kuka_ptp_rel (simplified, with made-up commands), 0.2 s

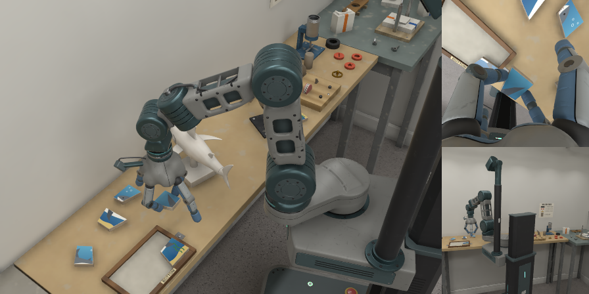R joints -42 33 3 123 3 56 120, 480 147 121, -1 -3 -100, -39 -92 3, 41, tips 0 -30 157, 97 0 156, 0 29 157, -97 0 156. Torso joints 586. Base. Camera 126 918 1058, 20 -71 -67, -97 -26 -1

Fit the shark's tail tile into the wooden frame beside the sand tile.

PTP_REL {A1 -2.90, A2 -2.31, A3 7.77, A4 -2.32, A5 1.15, A6 -4.70, A7 5.97}
GRIP(25.7)
